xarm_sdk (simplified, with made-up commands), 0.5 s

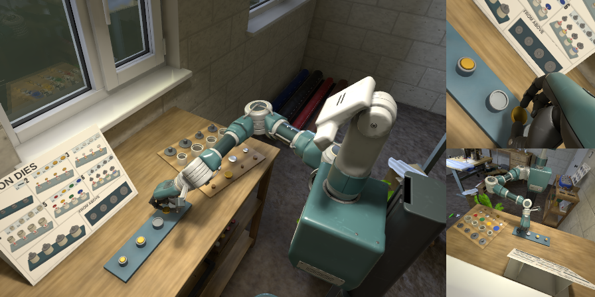R 525 15 58, -1 1 -100, 98 22 0, 13, tips 18 27 107, 18 65 109, 6 44 66, -10 42 59, -22 41 53. Base. Camera 118 525 889, 30 -70 -65, -90 -44 6
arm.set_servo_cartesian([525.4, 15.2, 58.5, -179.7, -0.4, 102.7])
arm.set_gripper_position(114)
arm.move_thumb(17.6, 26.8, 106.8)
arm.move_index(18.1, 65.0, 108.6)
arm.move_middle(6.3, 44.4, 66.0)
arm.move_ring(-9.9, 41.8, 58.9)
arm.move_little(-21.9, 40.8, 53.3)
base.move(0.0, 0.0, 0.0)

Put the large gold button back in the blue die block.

arm.set_servo_cartesian([537.8, 51.4, 57.5, -180.1, -0.7, 103.7])
arm.set_gripper_position(0)
arm.move_thumb(16.7, 28.0, 104.8)
arm.move_index(18.0, 60.1, 106.7)
arm.move_middle(6.3, 44.5, 65.1)
arm.move_ring(-10.2, 43.1, 56.6)
arm.move_little(-21.4, 42.1, 52.0)
base.move(0.0, -0.1, 0.0)
